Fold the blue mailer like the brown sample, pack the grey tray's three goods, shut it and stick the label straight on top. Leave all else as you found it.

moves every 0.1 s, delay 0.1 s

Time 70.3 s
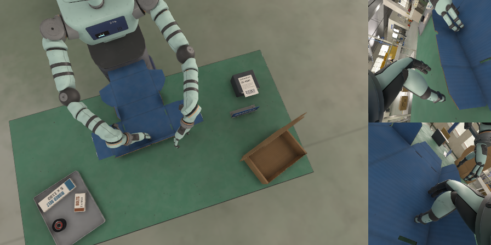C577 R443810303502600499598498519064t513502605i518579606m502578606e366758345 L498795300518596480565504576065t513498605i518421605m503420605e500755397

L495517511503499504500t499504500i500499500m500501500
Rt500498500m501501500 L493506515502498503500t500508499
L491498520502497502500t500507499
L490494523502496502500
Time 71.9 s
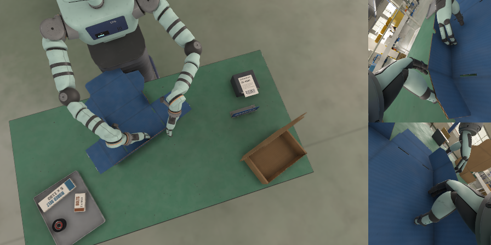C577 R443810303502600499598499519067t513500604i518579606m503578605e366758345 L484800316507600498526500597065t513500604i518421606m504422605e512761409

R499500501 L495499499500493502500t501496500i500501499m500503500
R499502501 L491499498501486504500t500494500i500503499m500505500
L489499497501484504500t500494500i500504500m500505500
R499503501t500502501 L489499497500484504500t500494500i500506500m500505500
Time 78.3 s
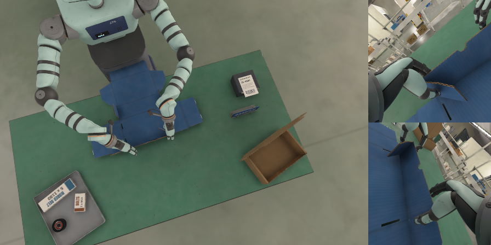C577 R431787287506600496588493453066t513500605i518578606m503579606e347743340 L479788305488599496471500596040t512492604i518439605m504440605e503756399

R496491499497496502500 L489494506500518498500t501511500i500485500m499485500
R496494499497496502500 L489497506500519498500t500504500
R497495499496496502500 L489498506500519498500t500500501
R497496498496496502500 L489498507500518498500t500497500
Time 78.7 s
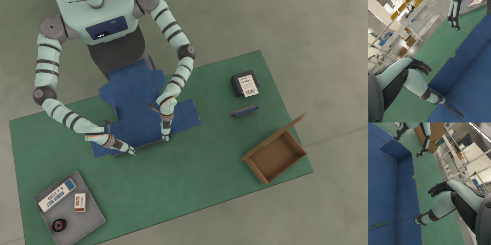C577 R430784286503600493591494458066t513500605i518578606m503579606e347742340 L475786307490600499495501600069t513504604i518423605m503423605e504756400

R497496498497496502500 L489499507500518498500t500496500
R497496499497496502500 L490501506500519498500
R497497499496496502500 L491502505499519499500
R497498498496496502500 L491503504499519499500
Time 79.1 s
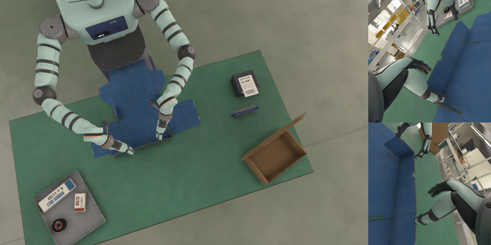C577 R429783284501599487594495465066t513500605i518578606m503579606e347741340 L470786310494600501527500596067t513500604i518421605m503421605e503757400

R498498498496496502500 L491504504499518498500
R498498497496496502500 L491505505499518498500
R498498497496495501500 L491505505499519499500
R498499497496495501500 L491506504499519499500
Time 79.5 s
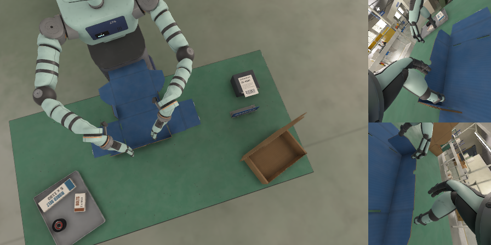C577 R428783282499598481596496471066t513500605i518578606m503579606e347742340 L466789311497600501553501585066t513500604i518421605m503421605e501759399

R498500496496496502500 L492508504499518499500
R498500495495496502500 L493511504499518499500
R498501493494495502500 L493515504499519499500
R499505489494494501500 L496524503499518499500
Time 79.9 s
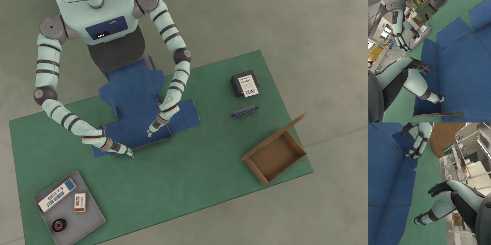C577 R427784279498597474598496479066t513500605i518578606m503579606e348743340 L463794312498600500575501566066t513500604i518421605m503421605e496761396

R500509487494494501500 L498531502499515499500
R499515491498496501500 L499528502500510500500
R499520498502498500500 L500520502500505500500
R499522503504500499500 L500514502
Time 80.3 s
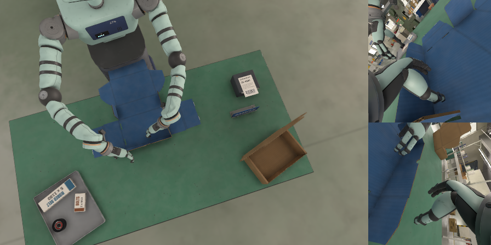C577 R427790274499595470599497486066t513500605i518578606m503579606e352747341 L462806312498600500586501550066t513500604i518421605m503421605e490764395

R498522504505500499500 L500511502
R498523505506500499500 L500510502
R498521505506500499500 L500510502
R499513503 L501511502
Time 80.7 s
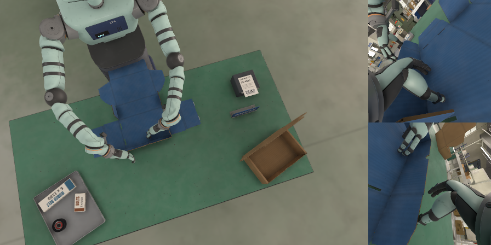C577 R426800276501597477599496486066t513500605i518578606m503579606e356752342 L462810312499600499587501550067t513501604i518421605m503422605e488764394

Lt500498501m501498501
Rt500500499 Lt501497501
hold
R500499501 Lt500496501m501497502
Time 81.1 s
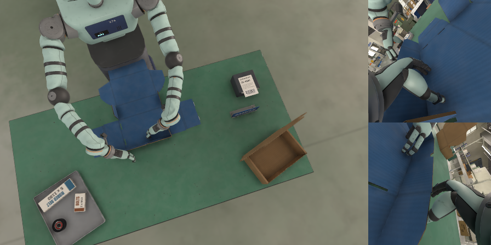C577 R426802276501598479599496486066t512500605i518578606m503579606e357753342 L462810312500600499587501550067t513502604i518421605m503423604e488764394

R495497506501502500500t501499500
R490495512501504500500e474496498 Lt500495501m501496502
R488494516501504499500e469494498
R487495517502504499500
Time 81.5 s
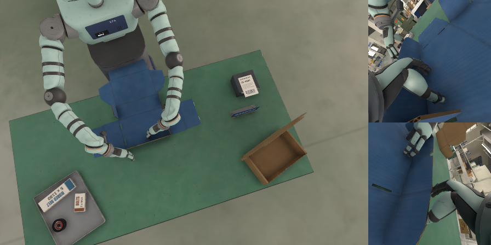C577 R424801279500598480599497483066t513500604i518578606m503579606e351752342 L462810312499600499587501550067t513502605i518421605m503423605e488764394

R489496517503506500500 Lt500495500
R492495517503508500500 Lm501496501
R497497518504512500500 Lt500494500m501495501
R502498518504514500500 Lm501495502
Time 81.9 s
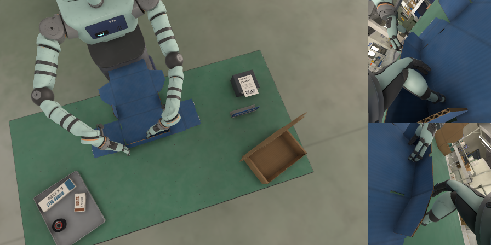C577 R419800288498599484596497472065t513501604i518578606m503579606e337749342 L462810312499600499586501550067t513501604i518421605m504422605e488764394

R506499514504515500500
R507499510505516499500 Lt499494501
R508499509505516499500t501498500 Lm500495502
R508499508504514499500
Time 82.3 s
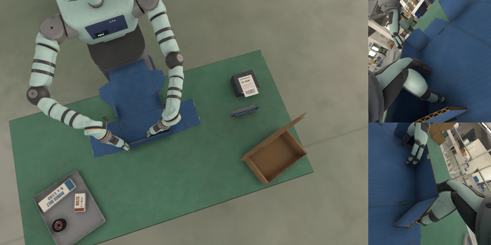C577 R420800293496600491586499450065t512500604i517578606m503579606e337747342 L462810312499600499586502550067t513501604i518421605m504422605e488764394

R506499505503508500500i501501499 Lt499493501
R504499502501503500500
hold
Rt502500500 Lt499493501m500494501
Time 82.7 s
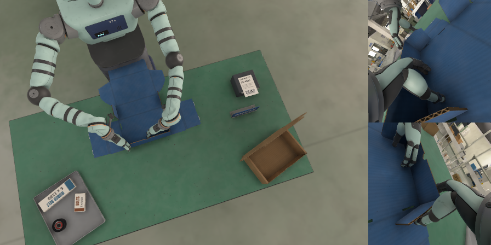C577 R422800295496600494580500440067t512499604i517579605m503579606e338746341 L462810312499600499586502550067t513501604i518421605m504422605e488764394

Rt501502500i501498500m500499499 Lt499493501
R504499501501505499500t500505500m500496499
R508499503503512498500t500505500i500498501m500495500 Lt499493501m500494501
R510500504504515497500t500505500m500495500
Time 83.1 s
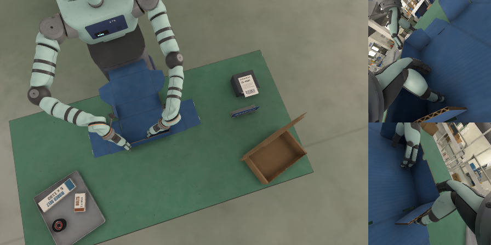C577 R422799296497600495579499438064t512501604i518578605m503577605e339746341 L462810312499600499586502550066t513500605i518421605m504422605e488764394

R510500503503516497500t501499500m500495500
R509500502503515498500m500495500
R508500500502514498500i500501500m500495500 Lt499493500
R507499499502514497500t501499500m500495500
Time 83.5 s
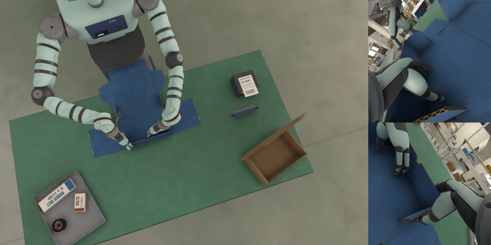C577 R427800297501600501563500422058t512503604i518577606m503571605e343747341 L462810312499600499586501550066t513500605i518421605m503421605e488764394

R507499499502514497500m500495500
R507500499501511497500i500501500m500495500
R506500499501507498500m500495500
R506500499501506498500t501501500m501500500
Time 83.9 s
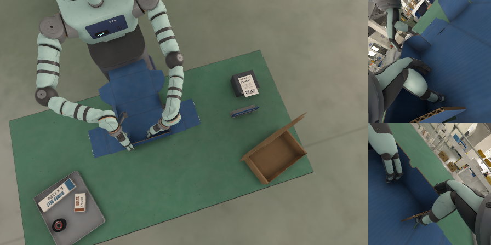C577 R430800297506600503545500411056t511503604i518578606m503564605e347748341 L462810312499600499586502550066t513500604i518421605m503421605e488764394

R506500498501505497500t502509500i500496500m500499499 Lt498493501
R505500498501505498500t502517500i500490501m500496499e506498499
R505500498501504498500t502522498i499486500m500493498
R505501497501503498500
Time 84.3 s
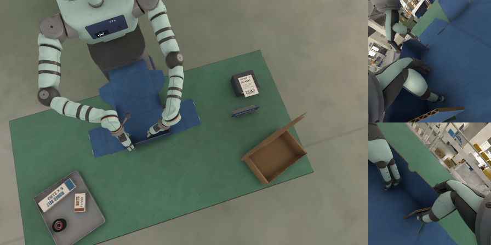C577 R432799297509600504538500408046t512510605i518574606m503563605e349747341 L462810312499600499586502550066t513500604i518421605m503421605e488765394

R505500497501502498500t500516496i500487497m500486497
R504500497501502498500t500513497i500487497m500483497
R504500497m501484497
R504500498500501499500t500508498i500493499m501487497 Lt498492500m500494500
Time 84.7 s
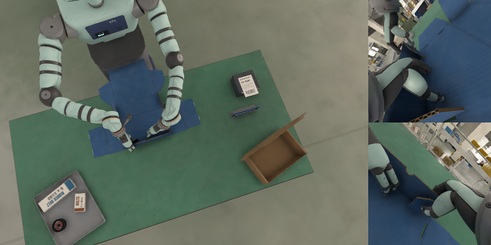C577 R434800295513599505534500406011t514530602i517555603m503551604e351748341 L462810312499600499586501550066t513500605i518421605m504421605e489765394

Rt499508498i500495499m501489497
R503500500501501500500t500509497i500495499
R503501499501501500500t500511497i500496499m501489497 Lm500494501
R503501499500501500500t500512496i500496499m501488496
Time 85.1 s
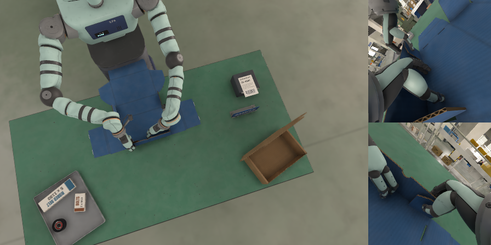C577 R434800295513599505533500406006t513530602i517549603m504548604e351748341 L462810312499600499586501550067t513500604i518421605m503421605e489765394

R504501500500501500500t501513495i500496499m500487495
R504502500500501500500t501514495i500495499 Lt499492501
Rm500487494
R503502500501501500500m503486494
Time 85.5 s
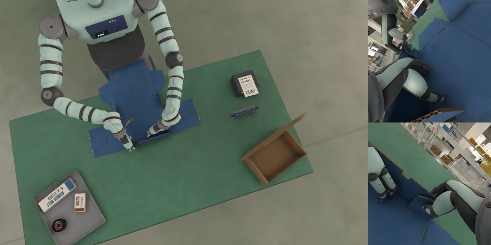C577 R435800294514599504531500405005t512530603i517548603m501547605e352748341 L462810312499600499586501550067t513500604i518421605m503421605e488765394

hold
hold
R503503499t502513496i500497499 Li500503501m500498502
R503502497t501505499i500499500m502495498 Lt500490500i500509500m500507501
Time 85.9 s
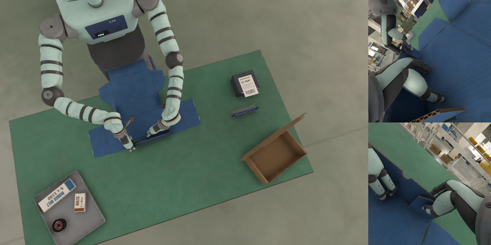C577 R435799294514599504530500405005t511529603i517547603m500546606e353748341 L462810312499600499586501550067t513500604i518421605m503421605e488765394

R504502496t500500499i500501500m500501500 Lt500487500i500513500m500512500
R504500495t500499500i500501500 Li500512500m500512500
R503491494t500498500i500502500m499502500 L501511502i500512500m500512500
R502480493t500498500i500502500m499502499 Lt500486500m500512500
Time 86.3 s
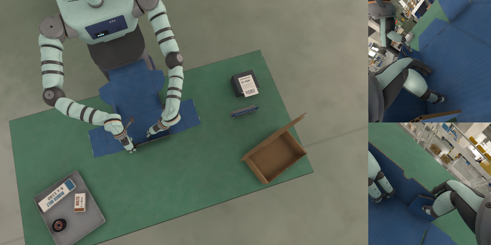C577 R436799292514599505530501405009t510528603i517549604m500548606e355747341 L461810312499600499587502550058t512499604i518429605m503429605e488765394

R499472491499498501500t501496500i500505500m499505499 L502507502t501486500i500505500m500505500
R496470491498496501500t502491501i500512501m500513499 L501501502t500485501m500505501
R486479495495492502500t502490501i500513501m502513499 L499485500500501500500t500486501m500504501
R477487499493487502500t501494501i500507501m502507500 L496467498500502500500i500505500m500504500
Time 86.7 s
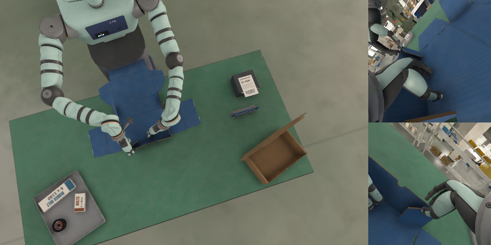C577 R435788288512599503535499406025t512520604i517558604m499557605e351742340 L462809312499600500587501550042t513489605i518433605m503436605e489764394

R472491502492485503500t501499500i500500501m503501500 L493455498t500496500i500505500
R470492503492484503500 L494454500499501500500t500496499m500502499
R471495502493484502500m502499500 L503461504499501501500t501486496i499509498m501505498
R472498502494484500500 L514470508499501503500t500500499i500501500m500499500e512486502
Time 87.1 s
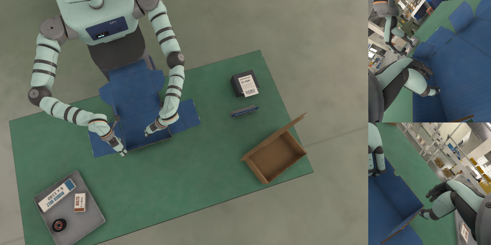C577 R423785287509599493555489417031t513517604i517561605m503561605e336741341 L460791311499600499588501548029t513481604i518439605m503440605e491756392

R471501503495483498500 L529481515498500504500t500504501m500498501e524497513
R470503504497483497500 L540491523497499505500e532508522
R470505505498483497500 L545496527497499507500i500499500
R470504505498483496500 L546496527497499507500t500501500
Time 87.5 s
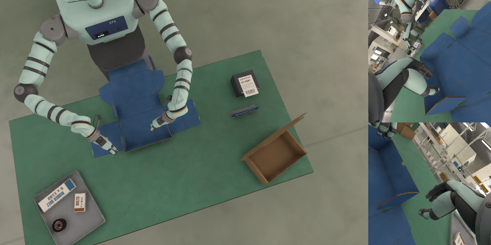C577 R410786288514598489574482435031t513518604i517561605m503561605e321742346 L473784318493600495587509548030t513482605i518439605m503439605e505758402

R469505504497483496500 L545498526497499506500
R469506504497483497500 L543499525497499506500
R471508506498483497500 L540504524498499506500
R472510508499482497500 L536510523498499505500
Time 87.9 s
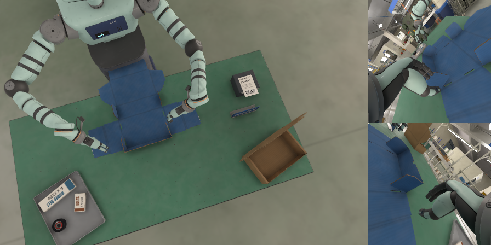C577 R397788290522597490587476457031t513518604i517561605m504561605e310745352 L492784328483598490585519549030t513482604i518439605m503439605e515762414

R473512510499482496500 L531516522497499505500
R474514511499482496500 L528519521497499504500
R474515512499482497500 L527521520498499504500
R474515512499482497500 L526522520498499504500
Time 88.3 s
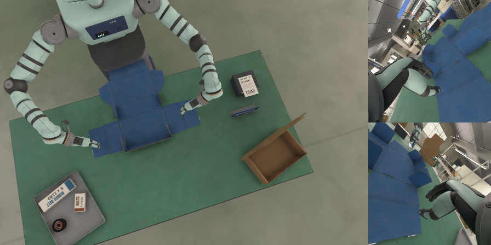C577 R385794294530595495594470481030t513518604i517561605m504561605e305754357 L506791337477596485583528549030t513482604i518439605m503439605e519767423

R474515512500482497500 L526521520498499504500
R476514511500483497500e505517502 L524520518498499504500
R486509507500490498500e505513501 L514512511
R496503503500497500500e504506499 L504503505
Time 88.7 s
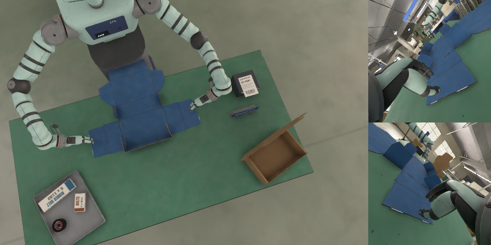C577 R374801299535594502594465505030t513518604i517561605m504561605e305760359 L517801345471594482580534550030t513482604i518439605m503439605e520771428

L500499502
hold
R500500502 L499500501
R501509502 L497509500
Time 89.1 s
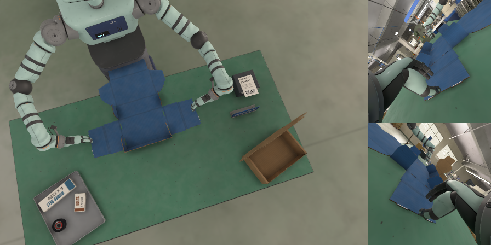C577 R374801299535594502594465506030t513518604i517561605m504561605e306760359 L517801345471594482580534549030t513482604i518439605m503439605e520771428

R502518502e510518501 L495518499
R503518503 L495518499
R504513503 L495512500
R505506503 L494506500
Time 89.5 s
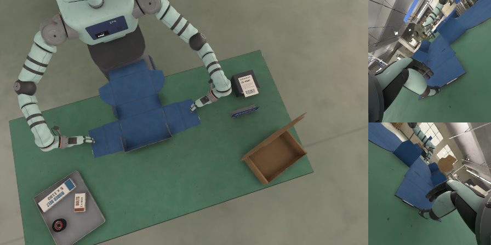C577 R375808300535594502594465506030t513518604i517561605m504561605e308766360 L515808344471594482580534549030t513482604i518439605m503439605e518774427

R507501504 L494501500
R508501504t500500501 L493501499
R507501503 L493500498
Rt500499501 L495500499
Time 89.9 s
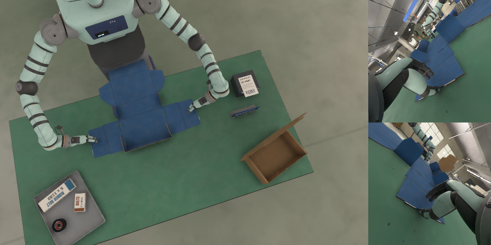C577 R377809301534594502594466506030t513519604i517561605m504561605e309766360 L513809344471594482580534549030t512482604i518439605m503439605e517774427

hold
hold
R502499501 L498498499t502498500
R503497501t501501500 L497496499t502497500
